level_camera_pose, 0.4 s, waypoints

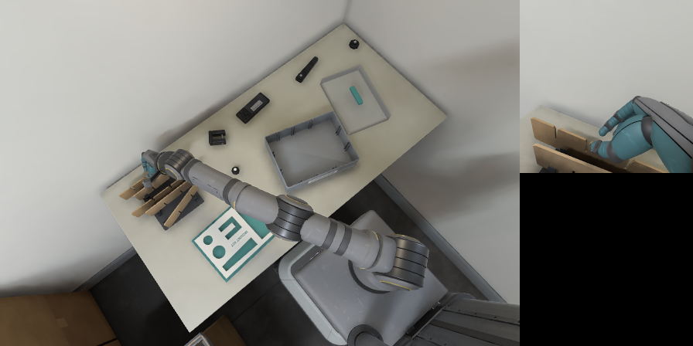R -367 912 301, -42 87 -27, -54 0 84, 4, tips 13 27 105, 13 51 105, 5 37 62. Base. Camera 992, -2 95 31, 100 3 0
R408728325458587473446500584004t500500500i500500500m500500500 B500500500

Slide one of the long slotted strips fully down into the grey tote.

R408733325458587473446500584004i500501500
